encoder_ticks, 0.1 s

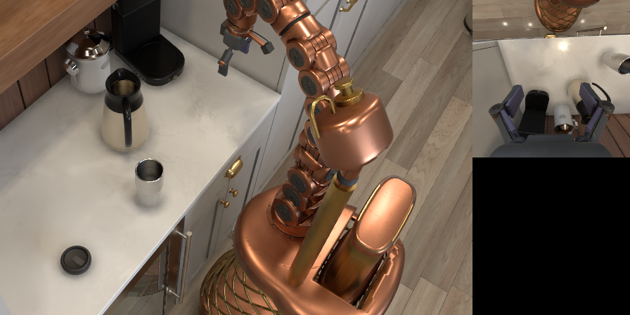R joints 18 0 -1 17 2 37 -17, 393 -98 353, 0 0 -100, 0 100 0, 96. Torso joints 587. Camera -116 947 1566, 22 -53 -82, -83 -54 12
2247,2053,2040,2243,2066,2466,1855,96,587

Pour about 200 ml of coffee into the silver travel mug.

2247,2053,2040,2243,2066,2466,1855,93,587
